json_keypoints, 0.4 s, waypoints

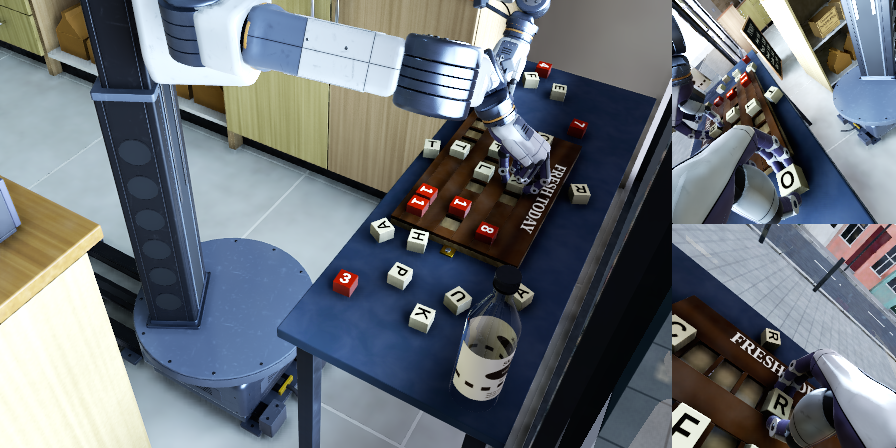R 598 -136 795, 0 0 -100, 88 -47 0, 28, tips 15 25 124, 24 67 125, 6 67 125, -10 43 56, -22 42 51. L 583 135 783, 0 -1 -100, 53 85 0, 29, tips 15 -24 124, 24 -68 126, 6 -69 125, -10 -40 65, -21 -39 60. Base. Camera 257 -1086 1588, 1 72 -69, 100 1 3
{"right": {"points": [597.2, -136.2, 914.6, 576.6, -124.9, 794.5, 618.5, -147.5, 794.6], "thumb": [15.1, 24.5, 124.4], "index": [23.7, 67.4, 125.4], "middle": [6.1, 66.9, 125.4], "ring": [-10.1, 42.6, 55.6], "little": [-21.9, 41.9, 50.9]}, "left": {"points": [583.3, 135.4, 902.6, 596.3, 155.7, 782.5, 570.1, 113.8, 782.8], "thumb": [15.0, -24.0, 124.3], "index": [24.1, -67.8, 125.9], "middle": [6.1, -68.9, 125.2], "ring": [-9.6, -39.9, 65.5], "little": [-21.4, -39.2, 59.7]}, "base": [0.0, 0.0, 0.000]}

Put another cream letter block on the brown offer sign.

{"right": {"points": [597.7, -136.4, 913.9, 572.1, -122.6, 793.8, 623.8, -150.4, 794.0], "thumb": [15.1, 19.2, 124.5], "index": [23.7, 73.6, 125.5], "middle": [6.1, 73.2, 125.5], "ring": [-10.1, 40.1, 60.2], "little": [-21.4, 40.4, 53.9]}, "left": {"points": [583.5, 134.9, 901.3, 591.9, 148.2, 781.3, 575.2, 121.6, 781.3], "thumb": [16.3, -39.0, 120.5], "index": [22.6, -58.2, 123.3], "middle": [6.2, -61.6, 122.7], "ring": [-9.6, -40.4, 63.0], "little": [-20.9, -39.2, 57.2]}}
